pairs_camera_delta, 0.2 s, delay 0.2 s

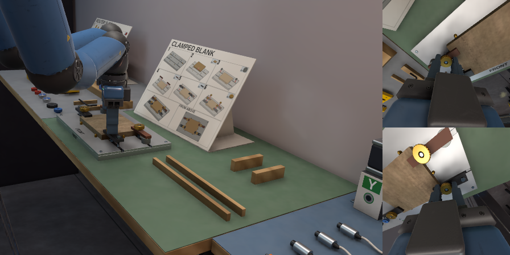R -218 0 1117, -8 95 31, 24 32 -91, 28. L -269 -75 1331, -8 95 31, -23 29 -93, 28. Base. Camera 429, 8 -95 -31

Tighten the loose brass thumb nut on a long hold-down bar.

R: position x=+0 y=+0 z=+0 rotation rx=-4.5 ry=+52.2 rz=+17.5 grip=-28 | L: position x=+0 y=+0 z=-1 rotation rx=-4.6 ry=+52.2 rz=+17.3 grip=-28 | base forward=+0 left=+0 turn_left=+0.0
